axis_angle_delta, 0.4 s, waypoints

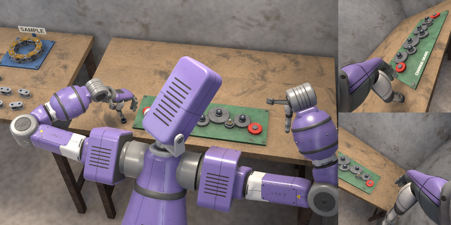R 320 -364 307, 0 0 -100, 100 0 0, 96, tips 15 -12 123, 21 106 124, 4 106 125, -13 107 122. L 414 269 68, 0 0 -100, -88 47 0, 42, tips 15 -18 124, 24 -75 126, 6 -75 126, -10 -40 66. Base. Camera -677 -317 1390, 63 23 -74, 28 -96 -6

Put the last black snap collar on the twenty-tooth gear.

right position: 0.1 0.0 -0.1; rotation: -0.88 0.43 -0.20 0.1
left position: -0.5 2.6 -2.8; rotation: 0.09 0.01 1.00 4.2; thumb: 0.0 0.0 0.0; index: 0.0 0.0 0.0; ring: 0.0 0.0 0.0
base: 0.0 0.0 0.0
